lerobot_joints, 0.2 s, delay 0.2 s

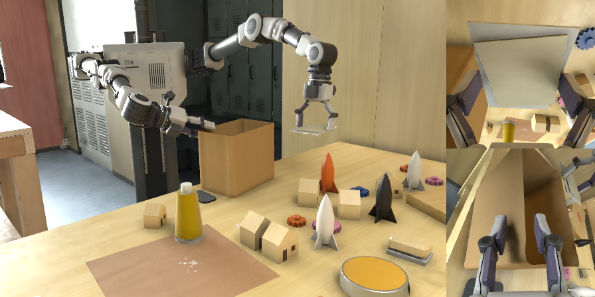R joints 94 -21 23 71 -79 23, 653 191 965, -26 88 -39, 53 47 70, 34. L joints 117 28 46 -4 -66 106, 689 512 958, 10 -12 -99, 77 64 0, 92. Torso joints 624. Camera 1789 81 1225, -95 13 -27, 15 99 -3
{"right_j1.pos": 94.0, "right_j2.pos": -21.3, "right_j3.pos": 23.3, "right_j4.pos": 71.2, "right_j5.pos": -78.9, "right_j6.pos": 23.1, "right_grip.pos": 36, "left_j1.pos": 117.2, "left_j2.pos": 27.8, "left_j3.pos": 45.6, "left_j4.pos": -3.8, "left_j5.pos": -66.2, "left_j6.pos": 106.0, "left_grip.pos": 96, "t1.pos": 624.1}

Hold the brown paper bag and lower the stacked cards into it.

{"right_j1.pos": 93.7, "right_j2.pos": -21.3, "right_j3.pos": 22.6, "right_j4.pos": 70.9, "right_j5.pos": -79.2, "right_j6.pos": 23.5, "right_grip.pos": 0, "left_j1.pos": 125.8, "left_j2.pos": 20.6, "left_j3.pos": 52.8, "left_j4.pos": -3.8, "left_j5.pos": -67.4, "left_j6.pos": 114.5, "left_grip.pos": 95, "t1.pos": 624.1}
